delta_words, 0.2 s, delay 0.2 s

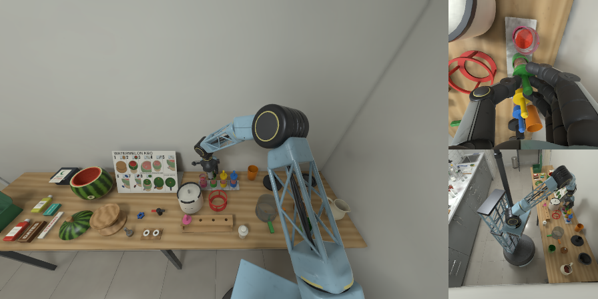R -80 789 650, 9 99 14, -3 -14 99, 9, tips 0 -13 173, 30 13 176, 0 19 179, -30 10 176. Base. Head 22 41. Camera 932, 0 66 75, 100 0 0

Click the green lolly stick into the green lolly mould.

R up 8 tipaway 0 close 9t500507497i500500500m500489496r500500500 B500500500
